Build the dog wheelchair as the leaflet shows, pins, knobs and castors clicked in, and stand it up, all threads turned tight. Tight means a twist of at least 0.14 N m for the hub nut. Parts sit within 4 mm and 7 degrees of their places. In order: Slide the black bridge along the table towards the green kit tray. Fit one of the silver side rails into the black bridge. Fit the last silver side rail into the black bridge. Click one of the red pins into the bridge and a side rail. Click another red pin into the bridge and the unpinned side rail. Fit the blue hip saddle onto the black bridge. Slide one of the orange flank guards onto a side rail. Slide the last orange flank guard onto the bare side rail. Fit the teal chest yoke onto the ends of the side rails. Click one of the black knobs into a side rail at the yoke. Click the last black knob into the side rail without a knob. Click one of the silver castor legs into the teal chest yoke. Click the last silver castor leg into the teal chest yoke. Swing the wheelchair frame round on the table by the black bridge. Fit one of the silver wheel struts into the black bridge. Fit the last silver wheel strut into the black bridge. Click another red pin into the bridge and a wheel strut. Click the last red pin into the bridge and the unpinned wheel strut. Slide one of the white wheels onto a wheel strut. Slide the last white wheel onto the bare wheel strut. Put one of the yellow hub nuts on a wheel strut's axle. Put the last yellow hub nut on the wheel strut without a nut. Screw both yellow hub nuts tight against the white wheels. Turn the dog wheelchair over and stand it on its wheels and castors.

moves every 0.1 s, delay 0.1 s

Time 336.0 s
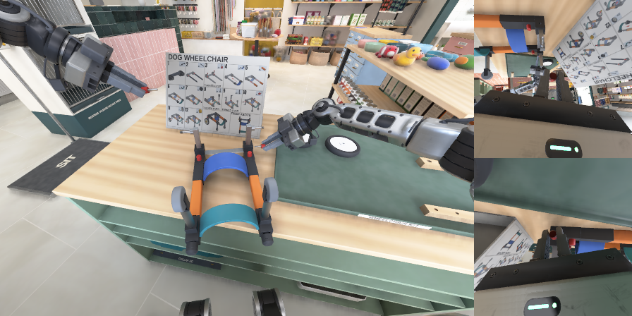C543 R525593366428568511510526404014e600542299 L441542357569567528490470595014e388514272 E493543

L500542500499500500500e497516500
L500540500499500500500
L502538500
L504535500499500500500
L507531500
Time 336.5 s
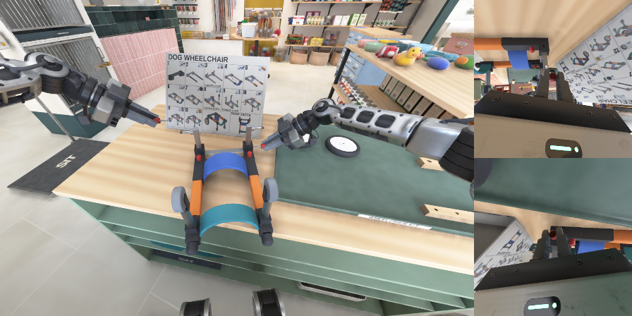C543 R525593366428568511510526404014e600542299 L441564357569567527490473596014e387522272 E493543

L508528501
L509526501
L510525501
L511524501
L510523501
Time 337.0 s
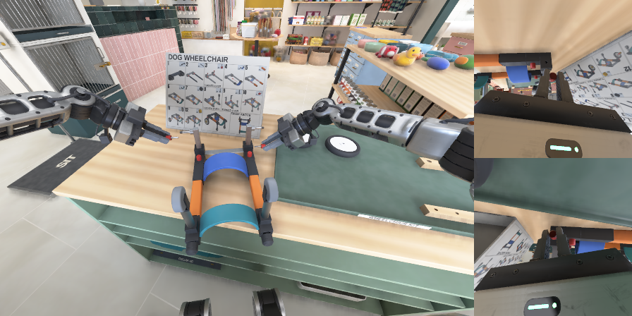C543 R525593366428568511510526404014e600542299 L446579358569567526490473596014e389529275 E493543

L510523501
L510523501
L508520501
L506514501
L504507501
